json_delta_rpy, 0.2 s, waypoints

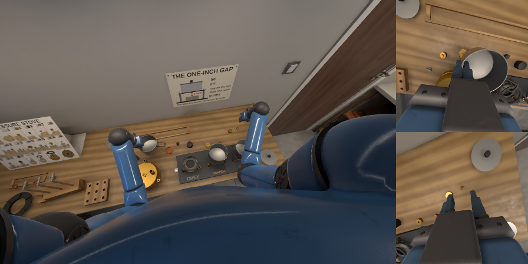R 513 -417 144, 36 -6 -93, -16 -99 0, 40. L 465 247 164, 26 1 -96, 1 -100 -1, 6. Base. Camera 95 -15 859, 48 -11 -87, -22 -98 0

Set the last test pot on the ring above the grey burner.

{"right": {"position": {"x": 39.7, "y": -43.9, "z": -26.2}, "rotation": {"roll": -0.5, "pitch": -1.9, "yaw": -7.3}}, "left": {"position": {"x": -18.7, "y": -60.3, "z": -0.8}, "rotation": {"roll": -0.4, "pitch": 0.6, "yaw": -17.9}, "grip": 0.00}, "base": {"forward": 0.0, "left": 0.1, "turn_left": 0.0}}
